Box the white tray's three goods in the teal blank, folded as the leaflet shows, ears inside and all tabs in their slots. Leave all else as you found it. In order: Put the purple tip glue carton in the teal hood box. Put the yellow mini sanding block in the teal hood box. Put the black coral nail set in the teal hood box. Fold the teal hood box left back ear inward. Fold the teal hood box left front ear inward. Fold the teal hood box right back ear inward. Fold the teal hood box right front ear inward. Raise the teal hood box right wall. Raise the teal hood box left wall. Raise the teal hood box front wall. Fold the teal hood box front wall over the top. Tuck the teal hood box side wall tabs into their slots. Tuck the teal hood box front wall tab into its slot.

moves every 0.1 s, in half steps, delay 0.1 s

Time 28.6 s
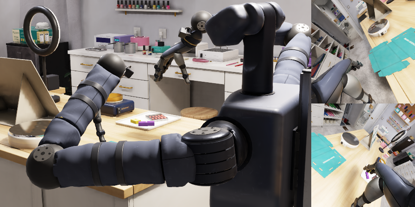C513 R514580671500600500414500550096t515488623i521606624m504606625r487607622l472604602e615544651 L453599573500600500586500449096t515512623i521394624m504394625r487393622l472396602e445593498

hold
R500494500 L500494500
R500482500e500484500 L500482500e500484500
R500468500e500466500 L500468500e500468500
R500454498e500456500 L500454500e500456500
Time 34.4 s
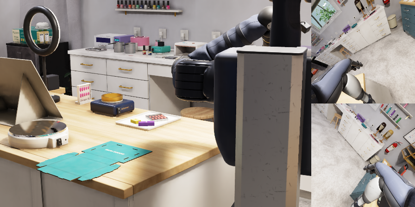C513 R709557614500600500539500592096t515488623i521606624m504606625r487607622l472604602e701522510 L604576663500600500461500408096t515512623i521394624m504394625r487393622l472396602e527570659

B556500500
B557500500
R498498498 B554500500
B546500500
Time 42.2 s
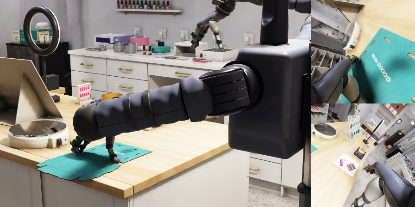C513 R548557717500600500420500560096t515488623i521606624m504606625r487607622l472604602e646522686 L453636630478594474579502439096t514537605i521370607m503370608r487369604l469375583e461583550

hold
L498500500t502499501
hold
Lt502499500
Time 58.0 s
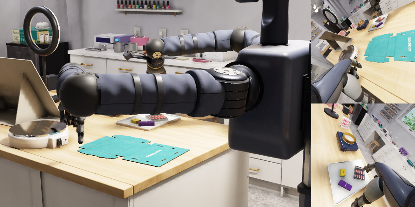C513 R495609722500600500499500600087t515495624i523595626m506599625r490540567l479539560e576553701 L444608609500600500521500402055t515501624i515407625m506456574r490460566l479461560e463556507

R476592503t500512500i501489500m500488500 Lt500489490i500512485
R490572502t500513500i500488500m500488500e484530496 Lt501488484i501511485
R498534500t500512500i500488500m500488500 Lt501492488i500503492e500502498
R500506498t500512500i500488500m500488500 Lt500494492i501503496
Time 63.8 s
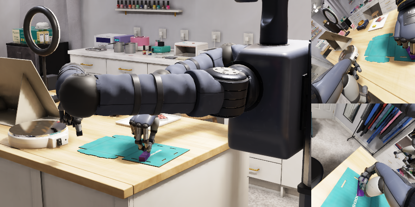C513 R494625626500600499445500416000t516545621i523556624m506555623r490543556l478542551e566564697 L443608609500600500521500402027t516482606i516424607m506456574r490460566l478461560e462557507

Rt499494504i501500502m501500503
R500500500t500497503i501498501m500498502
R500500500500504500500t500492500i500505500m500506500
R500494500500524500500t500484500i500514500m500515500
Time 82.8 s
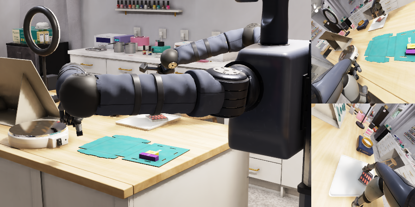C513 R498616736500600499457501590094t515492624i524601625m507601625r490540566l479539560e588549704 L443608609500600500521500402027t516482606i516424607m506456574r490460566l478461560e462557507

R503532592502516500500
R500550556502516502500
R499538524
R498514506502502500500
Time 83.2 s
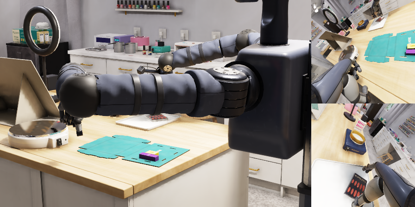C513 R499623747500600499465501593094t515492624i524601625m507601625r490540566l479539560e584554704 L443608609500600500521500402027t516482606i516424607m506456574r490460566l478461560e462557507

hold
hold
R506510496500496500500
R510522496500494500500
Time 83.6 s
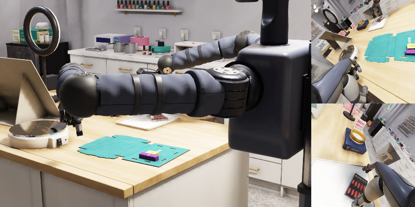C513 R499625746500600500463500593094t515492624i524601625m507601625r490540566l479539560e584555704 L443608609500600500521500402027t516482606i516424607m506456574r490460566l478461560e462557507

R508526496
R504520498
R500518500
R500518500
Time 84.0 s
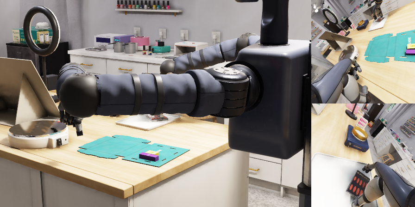C513 R500630746500600500462500593094t515492624i524601625m507601625r490540566l479539560e585557704 L443608609500600500521500402027t516482606i516424607m506456574r490460566l478461560e462557507

R500512500
hold
R500500500500498500500
hold
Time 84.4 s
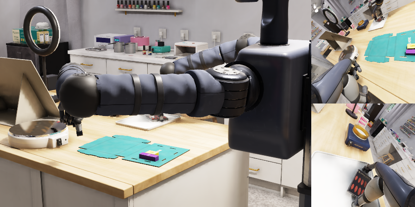C513 R500631746500600500461500592094t515492624i524601625m507601625r490540566l479539560e585558704 L443608609500600500521500402027t516482606i516424607m506456574r490460566l478461560e462557507

hold
Rt500504500i500496500m500496500
Rt500512500i500488500m500488500
Rt500511500i500489500m500488500
Rt500502500i500501500m500499500
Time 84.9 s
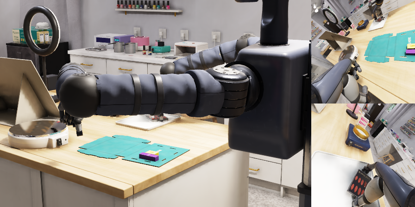C513 R500631746500600500461500592078t515500625i524593626m506594625r490540566l479539560e585558704 L443608609500600500521500402027t516482606i516424607m506456574r490460566l478461560e462557507

Rt500506501i500500501m499500500r500500498l500500498
Rt501513501i499496501m500497500r500500497
Rt501513501i499493500m500494500l501500497
Rt500512500i500492500m500492500r500500497
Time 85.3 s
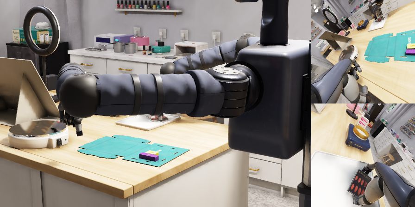C513 R500631746500600500461500592076t515502625i523594626m506594625r490540564l479539558e585558704 L443608609500600500521500402027t516482606i516424607m506456574r490460566l478461560e462557507

Rt500512500r500500497l501501497
Rt500513500r500500497
Rr500500497l500500498
R500494498r500500497l500500498
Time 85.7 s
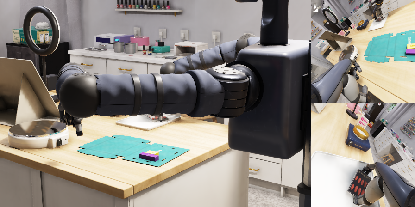C513 R500631746500600500461500592075t515502625i524593626m506593625r491540560l479540554e585558704 L443608609500600500521500402027t516482606i516424607m506456574r490460566l478461560e462557507

R500454494500496500500
R500414484500490500500e522458503
R504422450500486500500r499501498l500501499e528456503
R505456410500484500500e532468503
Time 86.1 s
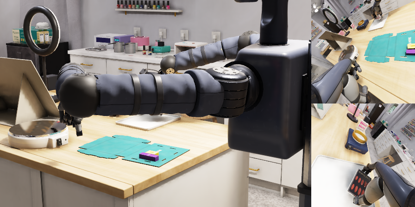C513 R500618741500600500455500589075t515502625i524593626m506593625r490540558l479540552e589551705 L443608609500600500521500402027t516482606i516424607m506456574r490460566l478461560e462557507

R503484388500482500500e526476501
R500496378498480500500r500501499l500501499
R502502374498480500500
R502500372500482500500
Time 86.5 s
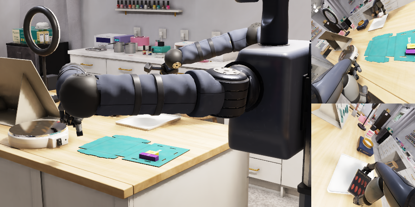C513 R501616715500600500443499582075t515502625i524593626m506592625r490542556l478542551e593547705 L443608609500600500521500402027t516482606i516424607m506456574r490460566l478461560e462557507

R502500370500482500500r500502499e486488496
R502500370498480498500e472484491
R502500372498480498500e464488489
R502500372498482500500e458490487
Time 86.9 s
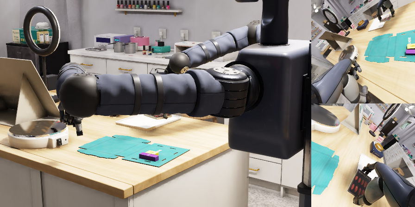C513 R501615687500600501432499573075t515502625i524593626m506592625r490543556l478542551e588544704 L443608609500600500521500402027t516482606i516424607m506456574r490460566l478461560e462557507

R502502374498482500500e449490482
R502502372500480498500e439490478
R502502370500480498500e429492472
R504510376498482500500e427496466
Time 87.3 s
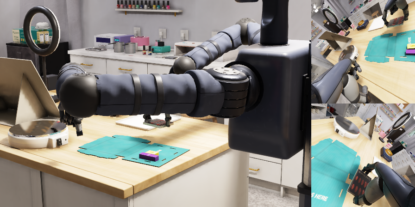C513 R502616659500600501422500563075t515502625i524593626m506592625r490543556l478542551e575542698 L443608609500600500521500402027t516482606i516424607m506456574r490460566l478461560e462557507

R503538410498484500500
R502562450500486500500
R501546480498492500500
R500516496
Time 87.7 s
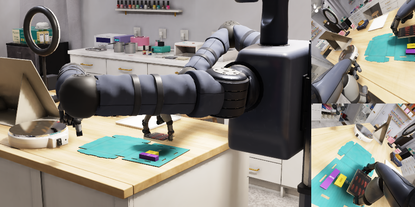C513 R503625645500600501416500555075t515502625i524593626m506592625r490543556l478542551e565547695 L443608609500600500521500402027t516482606i516424607m506456574r490460566l478461560e462557507

hold
hold
R500506500
R500514502
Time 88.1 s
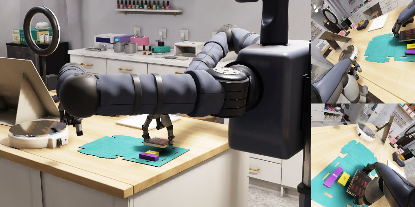C513 R502626645500600500416500555075t515502625i524593626m506592625r490543556l478542551e565548695 L443608609500600500521500402027t516482606i516424607m506456574r490460566l478461560e462557507

R502518502
R502518500
R500518498
R500518498
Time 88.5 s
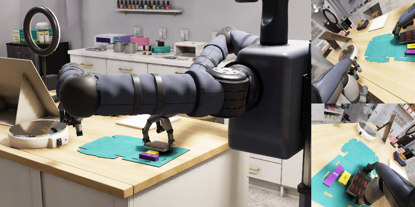C513 R503630645500600500416500555075t515502625i524593626m506592625r490543556l478542551e564551695 L443608609500600500521500402027t516482606i516424607m506456574r490460566l478461560e462557507

R500510500
R500504502
hold
hold
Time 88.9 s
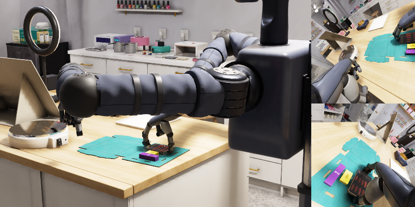C513 R502631645500600500416500555075t515502625i524592626m506592625r490543556l478542551e564552695 L443608609500600500521500402027t516482606i516424607m506456574r490460566l478461560e462557507

Rt500507500i499496500m500497500
Rt500501500i500501500m500500501
Rt500499500i500502500m500502500
Rt500498500i500503500m500503500
Rt500497500i500504500m500505500
Rt500496500i500504500m500507500r500499502l500499501
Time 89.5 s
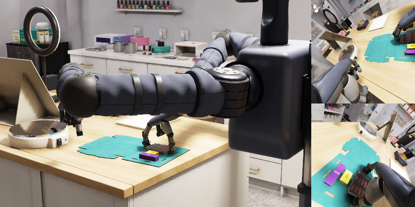C513 R502631645500600500416500555081t515498624i524596626m506594625r490543556l478542551e564552695 L443608609500600500521500402027t516482606i516424607m506456574r490460566l478461560e462557507

Rm500507500r500496504l501497503
Rt500498500i500501500m500506500r500499505l500498505
Rm500504500r500499503l500499503
Rm500504500r500501504l500500502
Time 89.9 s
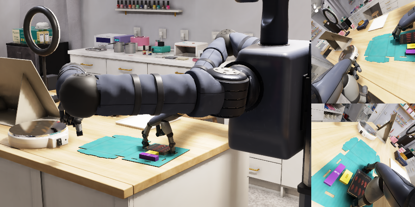C513 R502631645500600500416500555089t515495624i524599626m506600625r490541561l478539555e564552695 L443608609500600500521500402027t516482606i516424607m506456574r490460566l478461560e462557507

Rr500500504l501500502
hold
Rm500501501r500500502l500500502
Rm500500501l500500502
Rr500499501
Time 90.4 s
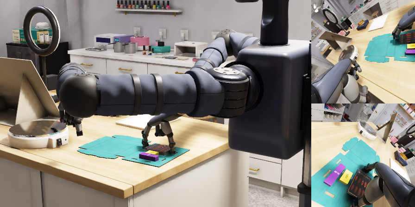C513 R502631645500600500416500555090t515495624i524599626m506601626r490541565l479539558e564552695 L443608609500600500521500402027t516482606i516424607m506456574r490460566l478461560e462557507

R496482502500498500500r500499501l500500501e502480498 L514506514
R490446506500496500500m500499500 L537518539502500500500
R469436517500486498500 L554526556504500500500
R439462532500470498500m500498500 L560528560
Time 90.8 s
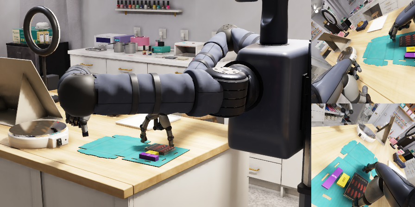C513 R497621648501600500412500548090t515495624i524599626m506600626r490540566l478539559e567546695 L452612618500600502521502402027t516482606i516424607m506456574r490460566l478461560e461557512

R415486543498458498500m500499500e512494504 L560528562502500500500
R405498547498454498500 L556530562504500500500
R402500549500454500500 L554530560e490508558
R402500549500454500500e490506496 L554532556504500500500e492510560
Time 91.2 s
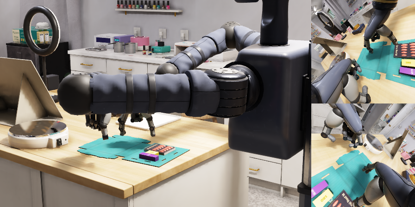C513 R477621658503600500401502516089t515495624i524599626m506599626r490540566l478539559e566546695 L464619631500600504521504402027t516482606i516424607m506456574r490460566l478461560e458560525

R417514543500460502500 L543544541e495522548
R439538530500472502500 L523564523502500502500e499536532
R463544517500484502500 L508558508e500532512
R484526506 L502528500e500512502
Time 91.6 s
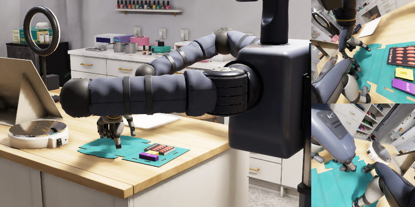C513 R466627664502600500400502498089t515495624i524599626m506599626r490540566l478539559e560552692 L469630636499600505521505402027t516482606i516424607m506456574r490460566l478461560e457565533

R498506500500498500500 Le500504498
hold
hold
hold
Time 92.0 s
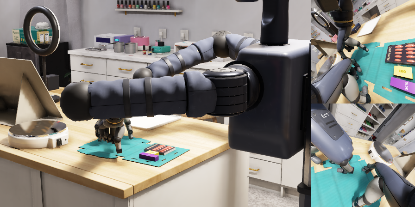C513 R465627664502600500400502497089t515495624i524599626m506599626r490540566l478539559e560553692 L469630636499600505521505402027t516482606i516424607m506456574r490460566l478461560e457566533

hold
hold
Rt501499500i499502500m500493499
Rt500497500i496504500m499471492
